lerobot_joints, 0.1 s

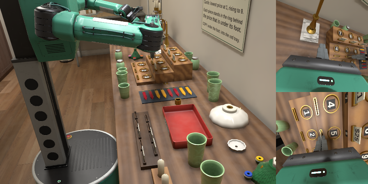R joints 78 12 -88 93 80 -80 -9, 541 83 871, 0 17 -98, 100 -1 -1, 1. L joints 84 83 -95 125 -122 41 -123, 562 356 945, 66 -26 -70, -8 -96 27, 0. Torso joints 601. Base. Camera 304 -1229 1313, 9 89 -46, 99 -14 -6
{"right_j1.pos": 78.1, "right_j2.pos": 12.4, "right_j3.pos": -87.8, "right_j4.pos": 92.9, "right_j5.pos": 80.1, "right_j6.pos": -80.2, "right_j7.pos": -9.3, "right_grip.pos": 1, "left_j1.pos": 83.6, "left_j2.pos": 82.6, "left_j3.pos": -94.8, "left_j4.pos": 125.4, "left_j5.pos": -121.8, "left_j6.pos": 40.9, "left_j7.pos": -122.5, "left_grip.pos": 0, "t1.pos": 601.2, "forward.pos": 0.0, "left.pos": 0.0, "turn_left.pos": 0.0}

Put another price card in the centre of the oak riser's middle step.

{"right_j1.pos": 77.7, "right_j2.pos": 12.4, "right_j3.pos": -88.1, "right_j4.pos": 92.9, "right_j5.pos": 79.5, "right_j6.pos": -79.8, "right_j7.pos": -9.3, "right_grip.pos": 0, "left_j1.pos": 83.6, "left_j2.pos": 82.6, "left_j3.pos": -94.9, "left_j4.pos": 125.4, "left_j5.pos": -121.7, "left_j6.pos": 40.8, "left_j7.pos": -122.6, "left_grip.pos": 0, "t1.pos": 601.3, "forward.pos": 0.1, "left.pos": -0.1, "turn_left.pos": 0.0}
